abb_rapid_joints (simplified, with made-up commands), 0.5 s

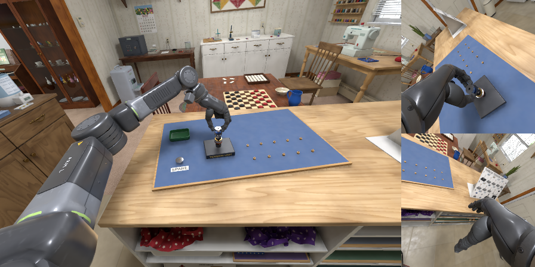R joints 9 130 28 120 111 -62 47, 429 -264 300, 0 0 -100, 100 0 0, 96, tips 15 -12 123, 21 106 124, 4 106 125, -13 107 122, -28 104 102. L joints 97 48 -74 67 108 -75 -42, 623 288 130, 0 0 -100, -50 87 0, 21, tips 15 -29 125, 23 -66 125, 7 -66 125, -10 -40 66, -21 -39 59. Torso joints 191. Base. Head 31 29. Camera 160 54 492, 66 46 -60, 52 -85 -8
T_ROB_R: MoveAbsJ [8.7,129.5,28.0,119.9,111.1,-61.9,46.7], v10, fine, tool0;
T_ROB_R: g_MoveTo 96.0;
T_ROB_R: Set_thumb [15.0,-12.0,123.1];
T_ROB_R: Set_index [21.1,105.6,124.2];
T_ROB_R: Set_middle [4.0,106.3,125.3];
T_ROB_R: Set_ring [-12.5,106.7,121.6];
T_ROB_R: Set_little [-28.1,104.4,102.2];
T_ROB_L: MoveAbsJ [97.3,48.2,-74.3,67.3,107.7,-75.0,-42.4], v10, fine, tool0;
T_ROB_L: g_MoveTo 21.4;
T_ROB_L: Set_thumb [15.1,-29.2,124.5];
T_ROB_L: Set_index [23.3,-65.6,125.4];
T_ROB_L: Set_middle [6.6,-65.6,125.2];
T_ROB_L: Set_ring [-10.1,-40.4,65.8];
T_ROB_L: Set_little [-21.3,-38.9,59.5];
Set_torso [191.0];
Set_base [0.0,0.0,0.0];
Set_head [31.5,28.6];

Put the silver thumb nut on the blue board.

T_ROB_R: MoveAbsJ [8.8,129.5,28.0,119.8,111.2,-62.0,46.6], v10, fine, tool0;
T_ROB_L: MoveAbsJ [97.6,50.8,-75.6,73.7,102.4,-70.0,-29.0], v60, fine, tool0;
T_ROB_L: g_MoveTo 2.9;
T_ROB_L: Set_thumb [16.7,-46.0,118.6];
T_ROB_L: Set_index [22.3,-57.9,122.4];
T_ROB_L: Set_middle [5.8,-57.8,122.6];
T_ROB_L: Set_ring [-10.1,-40.4,61.0];
T_ROB_L: Set_little [-20.3,-40.0,54.8];
Set_base [0.0,0.1,0.0];
